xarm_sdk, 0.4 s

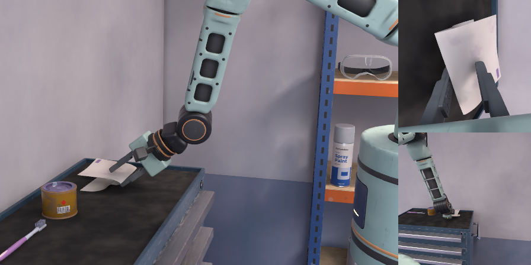R 697 13 17, 79 0 -62, 62 0 79, 29. Camera 271 1157 413, 19 -95 -23, -98 -21 2
arm.set_servo_cartesian([696.6, 13.2, 17.4, 128.1, 0.1, 90.1])
arm.set_gripper_position(311)

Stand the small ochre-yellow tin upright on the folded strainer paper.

arm.set_servo_cartesian([697.2, 13.9, 28.4, 128.1, 0.0, 90.1])
arm.set_gripper_position(369)
